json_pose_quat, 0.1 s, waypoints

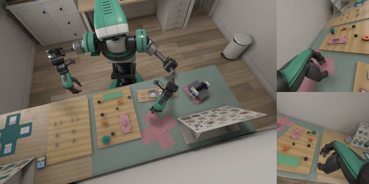R 467 -252 211, 0 31 -95, 100 0 0, 28, tips 15 25 125, 24 68 125, 6 68 125, -10 40 66, -21 39 59. L 599 269 99, -3 -19 -98, -82 56 -8, 27, tips 15 -26 124, 23 -68 125, 6 -67 125, -10 -40 66, -21 -39 60. Base. Camera 909 179 1021, -43 -2 -90, 3 100 -4
{"right": {"position": [0.467, -0.252, 0.211], "rotation": [0.113, -0.699, -0.698, -0.110], "gripper": 0.028, "thumb": [0.015, 0.025, 0.125], "index": [0.024, 0.068, 0.125], "middle": [0.006, 0.068, 0.125], "ring": [-0.010, 0.040, 0.066], "little": [-0.021, 0.039, 0.059]}, "left": {"position": [0.599, 0.269, 0.099], "rotation": [0.058, 0.460, -0.882, 0.078], "gripper": 0.027, "thumb": [0.015, -0.026, 0.124], "index": [0.023, -0.068, 0.125], "middle": [0.006, -0.067, 0.125], "ring": [-0.010, -0.040, 0.066], "little": [-0.021, -0.039, 0.060]}, "base": [0.000, 0.000, 0.000]}

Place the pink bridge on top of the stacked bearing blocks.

{"right": {"position": [0.468, -0.252, 0.212], "rotation": [0.116, -0.697, -0.698, -0.113], "thumb": [0.015, 0.024, 0.125]}, "left": {"position": [0.610, 0.240, 0.096], "rotation": [0.049, 0.420, -0.903, 0.072], "gripper": 0.028, "thumb": [0.015, -0.025, 0.124], "index": [0.024, -0.068, 0.126], "middle": [0.006, -0.068, 0.125], "ring": [-0.010, -0.041, 0.066], "little": [-0.021, -0.038, 0.059]}}
